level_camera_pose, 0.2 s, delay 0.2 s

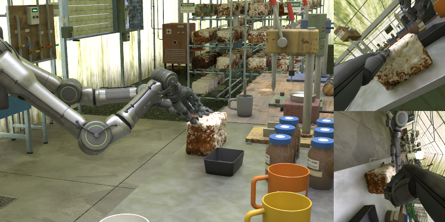R 95 464 1828, 58 81 4, -3 -3 100, 0, tips 18 47 146, 25 57 147, 5 67 148, -15 59 144, -33 62 130. L 83 561 2061, 43 90 -7, -86 44 26, 35, tips 65 -124 88, 31 -171 115, 5 -183 121, -21 -172 116, -47 -146 101. Camera 631, 0 23 97, 100 2 0
R524616707558581504497497600000t500500500i500500500m500500500r500500500l500500500 L521640765543590493414544526035t500500500i500500500m500500500r500500500l500500500

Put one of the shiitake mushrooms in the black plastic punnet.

R537617696543589512519478596000t499504499i499499499m500496498r500499499 L520645766537593495411537528021t496502505i502511511m502506507
